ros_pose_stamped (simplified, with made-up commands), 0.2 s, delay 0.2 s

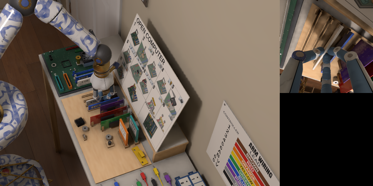R 522 -23 43, 0 -1 -100, 0 -100 1, 7, tips 0 -14 147, 10 6 147, -7 5 148. Base. Camera 121 -1083 1516, 29 55 -78, 91 -40 6
pose: {position: {x: 0.5218, y: -0.0226, z: 0.0432}, orientation: {x: 1.000, y: -0.001, z: 0.002, w: 0.003}}
gripper: {position: 0.0066}
thumb: {thumb_x: 0.0000, thumb_y: -0.0138, thumb_z: 0.1466}
index: {index_x: 0.0096, index_y: 0.0060, index_z: 0.1470}
middle: {middle_x: -0.0072, middle_y: 0.0049, middle_z: 0.1481}
base: {forward: 0.0000, left: 0.0000, turn_left: 0.000}

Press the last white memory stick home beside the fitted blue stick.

pose: {position: {x: 0.5219, y: -0.0225, z: 0.0432}, orientation: {x: 1.000, y: -0.001, z: 0.002, w: 0.003}}
gripper: {position: 0.0433}
thumb: {thumb_x: 0.0000, thumb_y: 0.0223, thumb_z: 0.1213}
index: {index_x: -0.0287, index_y: -0.0168, index_z: 0.1078}
middle: {middle_x: 0.0292, middle_y: -0.0177, middle_z: 0.1072}
base: {forward: 0.0001, left: -0.0001, turn_left: 0.000}
